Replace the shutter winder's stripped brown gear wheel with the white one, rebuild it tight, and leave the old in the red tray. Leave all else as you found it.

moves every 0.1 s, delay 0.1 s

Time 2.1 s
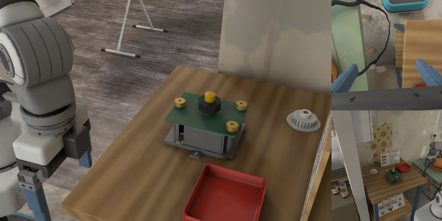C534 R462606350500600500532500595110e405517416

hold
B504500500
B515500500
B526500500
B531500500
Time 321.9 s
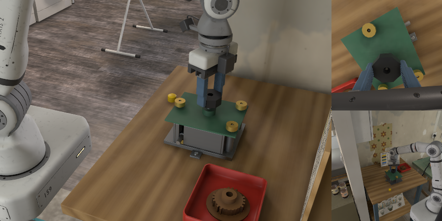C534 R526614426500600500570500571047e440521425

R500515500
R500512500
R500504500
hold
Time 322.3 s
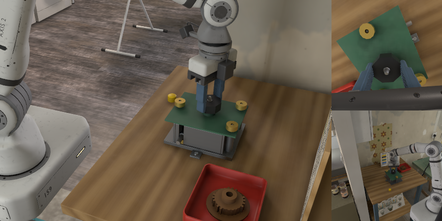C534 R526618426500600500570500571047e441522425

hold
R500500500
hold
hold
hold
R500500500500500500519
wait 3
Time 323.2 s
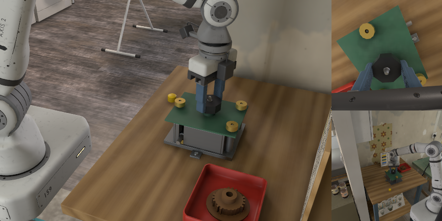C534 R526618426500600500570500571054e441522425

hold
hold
R500494500
R500480500
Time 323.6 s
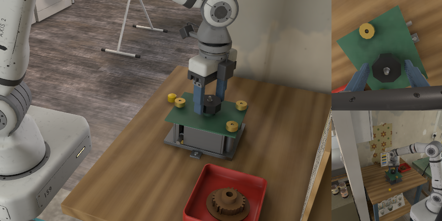C534 R526618426500600500570500571066e441522425

R497471506500499500500
R489472520500495500500
R482480534500491500500
R478490543500489500500
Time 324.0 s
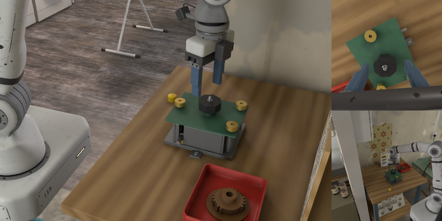C534 R523607431500600500567500574066e436520426

R476500546500489500500
R476506547501490500500
R477510546501490500500
R478516544500489500500
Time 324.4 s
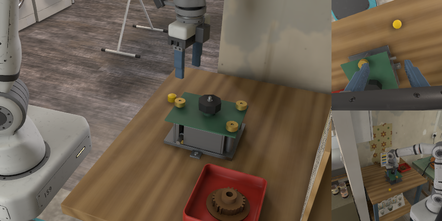C534 R513607450501600500555500584066e429518429

R480525538500489500500
R485535527501490501500
R492541516501491501500
R497540507501494500500
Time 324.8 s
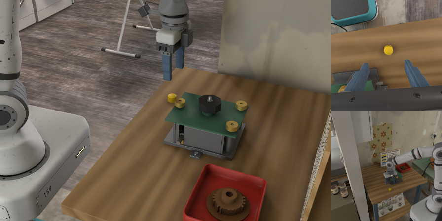C534 R506619464500600500541500591066e428518433

R499530502
R499515499500499500500
hold
R500500500
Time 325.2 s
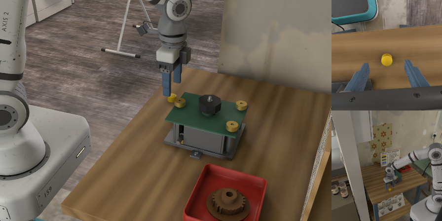C534 R505630465500600500537500593066e434520436

hold
R500504500500500500476
R500513500
R500520500
R501520500
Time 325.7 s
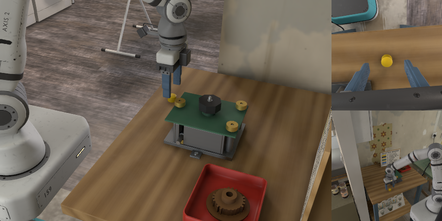C534 R505632465500600500537500593061e435520436

R500514500
R500507500
hold
hold
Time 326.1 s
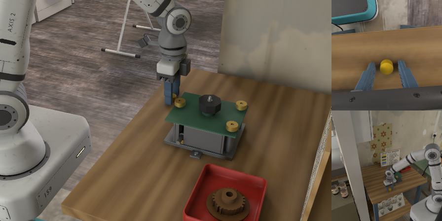C534 R505638466500600500537500593042e439522438

R500499500500500500460
R500499500500500500460
R500500500500500500460
R500500500500500500460
hold
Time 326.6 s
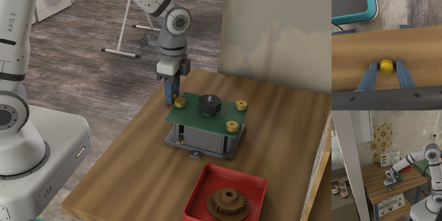C534 R505638466500600500537500593031e439522438

hold
hold
hold
R500494500
R500486499
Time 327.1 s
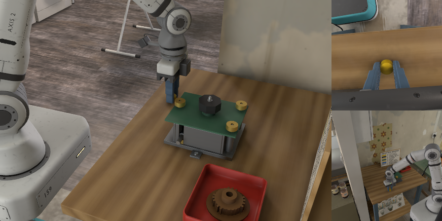C534 R505638466500600500537500593023e439522438

R500469499
R501455498
R504448492
R508450483
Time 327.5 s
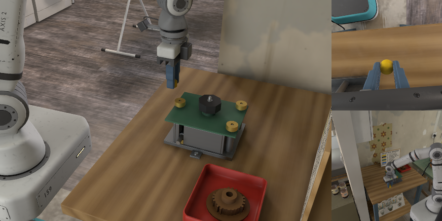C534 R506624465500600500537500593023e432520435

R515459471
R521470460
R524479453500501500500
R525485451
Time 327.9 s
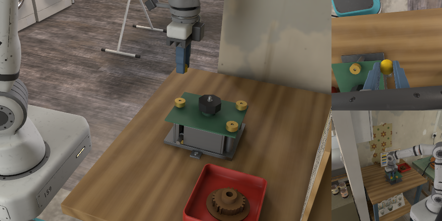C534 R513608451500600500537500593023e428518430

R525489450
R525495451
R521504460
R514513473
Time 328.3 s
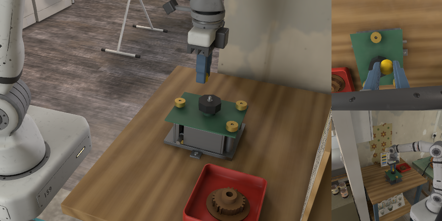C534 R523604431500600501538499593023e433519426

R507514487
R502512495
R500509500
R500508501
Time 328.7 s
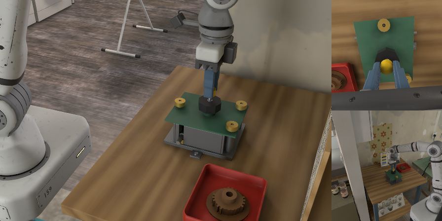C534 R526609426500600500538500593023e438521425

R500505501
R499502500
hold
R500500500
R500501500
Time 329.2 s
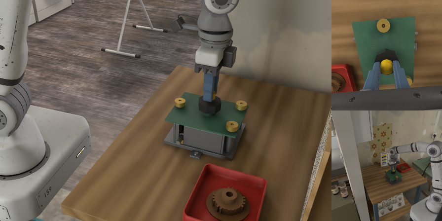C534 R526611426500600500538500593023e439521425

R500504500
R500508500
R500511500
R500513500
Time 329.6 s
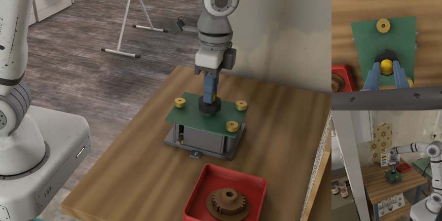C534 R526612426501600500538500593023e439521425

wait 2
R499512500
hold
R499511500
R500504500
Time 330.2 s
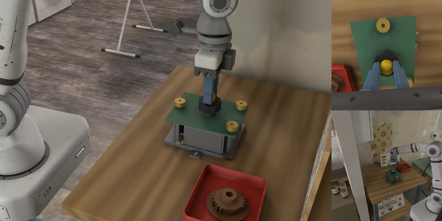C534 R526613426501600500538499593023e439521425

R500498500
R500497500
hold
hold
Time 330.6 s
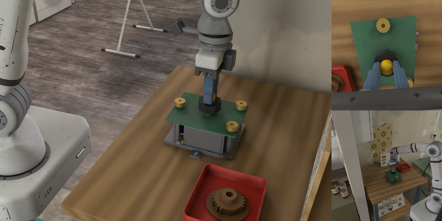C534 R526613426500600500538500593023e439521425

R500500500
hold
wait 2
R500500500500500500540
R500500500500500500540
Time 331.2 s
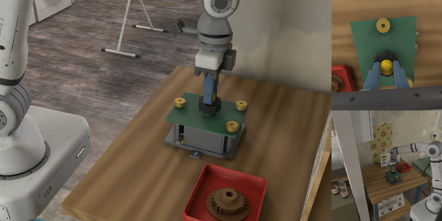C534 R526613426501600500538499593024e439521425

R499500500500500500540
R499500500500500500540
R500500500500500500540
R500500500500500500533
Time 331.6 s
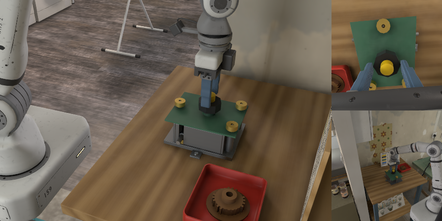C534 R526613426501600500538499593056e439521425

hold
hold
hold
hold
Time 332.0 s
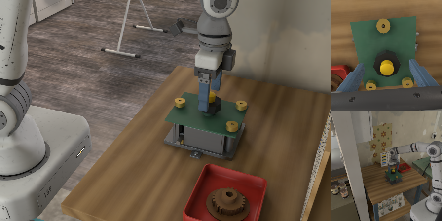C534 R526613426501600500538499593085e439521425

R500495500
R500484500
R498472501
R492462503
R483457507
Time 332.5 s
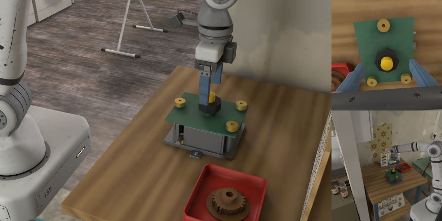C534 R525607426501600500538499593085e437520425

R473460511
R468467513
R470475513500500501500
R477483510
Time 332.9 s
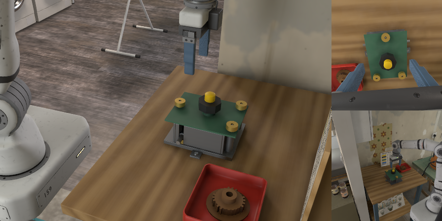C534 R515591430501600500538499593085e424517425

R489493505
R497498501
hold
hold
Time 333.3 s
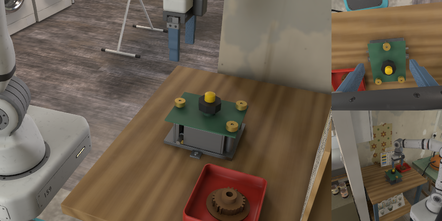C534 R509586433500600500538500593085e418516425

hold
hold
hold
hold
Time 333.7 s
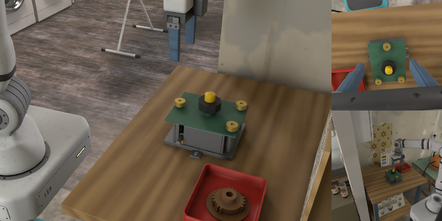C534 R509586433500600500538500593085e418516425

hold
hold
hold
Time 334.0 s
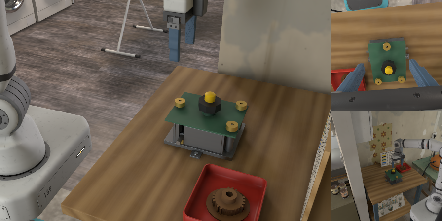C534 R509586433500600500538500593085e418516425

hold
hold
hold
hold
R500500500
done
